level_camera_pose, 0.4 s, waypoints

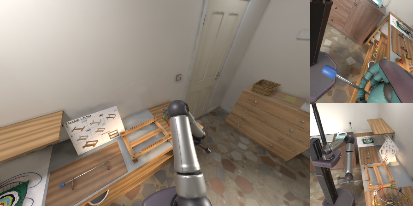R 223 805 355, 3 100 -7, -87 0 -49, 0, tips 17 39 106, 19 52 108, 7 45 63, -10 43 56, -22 41 51. Base. Camera 889, 0 60 80, 100 0 0
R556701339503600493413500451000t500500500i500500500m500500500r500500500l500500500 B500500500

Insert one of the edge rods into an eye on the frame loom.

R555707339504600494413500451000t503517490i504483486l501499501 B500501500
